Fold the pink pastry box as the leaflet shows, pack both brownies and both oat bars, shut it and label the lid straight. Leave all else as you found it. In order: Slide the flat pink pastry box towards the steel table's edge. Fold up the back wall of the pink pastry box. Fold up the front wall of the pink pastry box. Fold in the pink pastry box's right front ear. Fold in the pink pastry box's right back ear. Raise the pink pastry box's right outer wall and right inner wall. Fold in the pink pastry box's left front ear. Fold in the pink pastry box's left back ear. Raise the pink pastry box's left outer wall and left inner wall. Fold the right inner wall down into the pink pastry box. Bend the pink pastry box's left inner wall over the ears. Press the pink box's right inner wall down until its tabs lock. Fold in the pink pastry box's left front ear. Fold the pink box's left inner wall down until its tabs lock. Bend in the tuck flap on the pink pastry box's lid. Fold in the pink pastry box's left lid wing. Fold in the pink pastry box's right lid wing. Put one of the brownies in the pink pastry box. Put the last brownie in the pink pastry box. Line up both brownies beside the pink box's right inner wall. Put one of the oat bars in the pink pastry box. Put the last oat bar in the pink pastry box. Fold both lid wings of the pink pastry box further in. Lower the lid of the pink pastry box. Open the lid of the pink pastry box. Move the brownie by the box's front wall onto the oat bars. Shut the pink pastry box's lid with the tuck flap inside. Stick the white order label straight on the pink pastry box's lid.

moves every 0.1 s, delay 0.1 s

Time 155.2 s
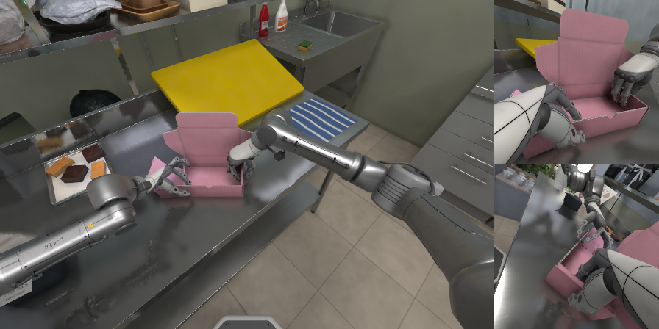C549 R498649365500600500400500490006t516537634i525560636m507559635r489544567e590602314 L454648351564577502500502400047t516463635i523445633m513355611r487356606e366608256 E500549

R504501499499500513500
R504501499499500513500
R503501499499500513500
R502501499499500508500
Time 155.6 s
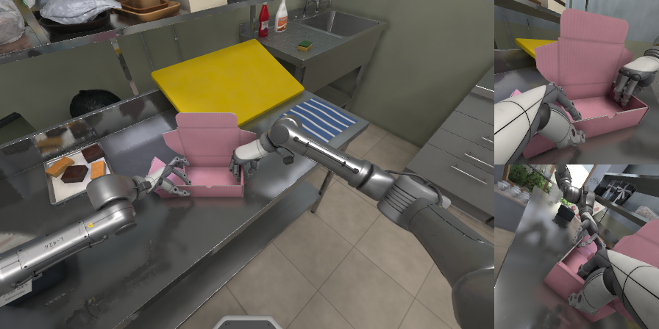C549 R498649365482598499402482490006t516538634i526560636m507559635r489544565e593606310 L454648351564577502500502400047t516463635i523445633m513355611r487355606e365608256 E500549

Rt500504499r500501499
R501500499
hold
hold
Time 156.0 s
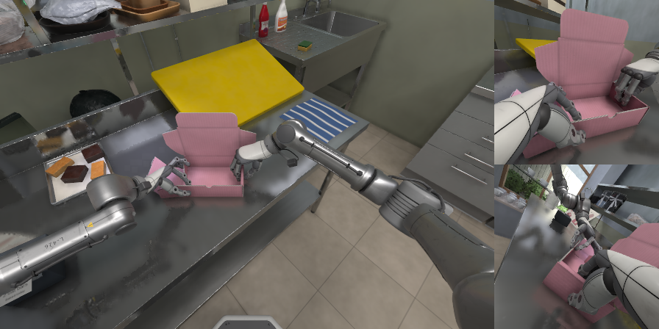C549 R499649365476597498403476491006t516538634i526561636m507559635r489545564e594608308 L454648351564577502500502400047t516463635i523445633m513355611r487355606e365607256 E500549

R500503498500499496500t499503499m500498499
R499505498501499492500
R499507497501500489500t499503499
R499510497501500489500t499502499
R500514497500500492500t499502500m500499500r500499502
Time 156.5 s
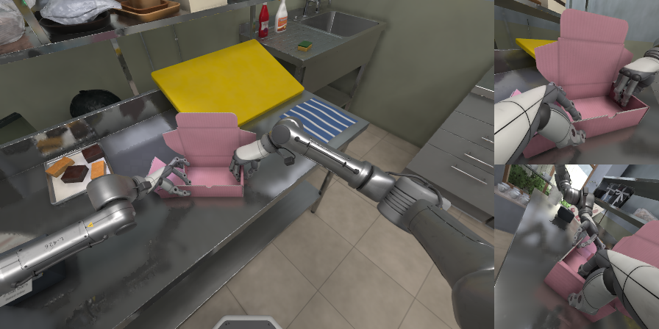C549 R498650365486599499401486490006t516538634i525560636m507559635r489546563e592605311 L454648351564577502500502400047t516463635i523445633m513355611r487355606e365608257 E500549

R501517497500500495500t499503499
R503520497499500496500i500497499
R504525497499499496500
R505533497
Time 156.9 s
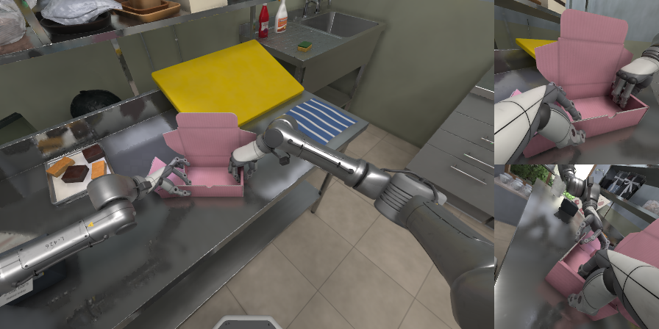C549 R498652366492600502401492490006t516537634i526560636m507559635r489546559e591605313 L454648352564577502500502400047t516463634i523445633m513355611r487355606e366608258 E500549

R507540497497500498500
R501501502500500500500 L501501502
Lm499501501
Lt500498499
